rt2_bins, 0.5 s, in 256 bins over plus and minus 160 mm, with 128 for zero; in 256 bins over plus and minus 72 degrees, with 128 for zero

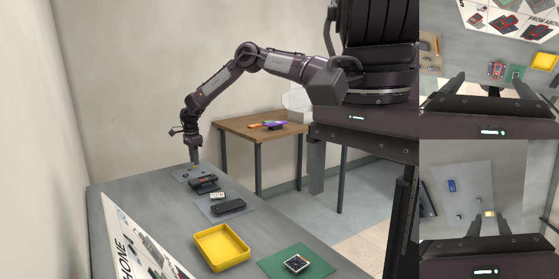R 313 -731 34, 0 4 -100, -10 -99 -4, 34. L 527 121 293, 0 0 -100, 0 -100 0, 110. Base. Camera 810 267 466, -48 -83 -29, -85 52 -7

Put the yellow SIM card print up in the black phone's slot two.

0 127 127 118 129 127 128 176 128 128 128 128 128 128 0 128 128 128
